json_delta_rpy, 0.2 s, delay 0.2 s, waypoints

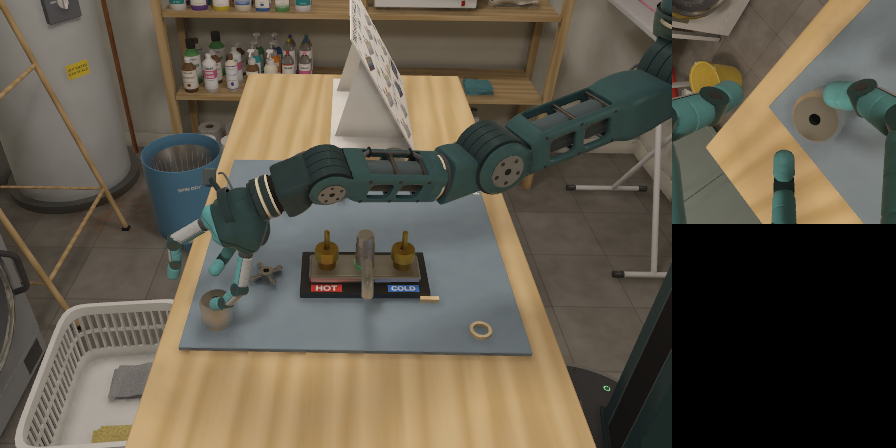R 732 416 92, 47 21 -86, -78 -35 -52, 67, tips 0 -42 153, 36 21 153, -36 21 152. Base. Camera 390 1001 680, 19 -78 -60, -97 -25 1

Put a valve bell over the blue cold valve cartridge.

{"arm": {"position": {"x": 0.0, "y": 0.0, "z": -4.0}, "rotation": {"roll": 0.2, "pitch": 0.2, "yaw": -0.3}, "thumb": {"thumb_x": 0.0, "thumb_y": -0.1, "thumb_z": 0.0}, "index": {"index_x": 0.3, "index_y": 0.1, "index_z": 0.1}, "middle": {"middle_x": 0.1, "middle_y": 0.0, "middle_z": 0.3}}}
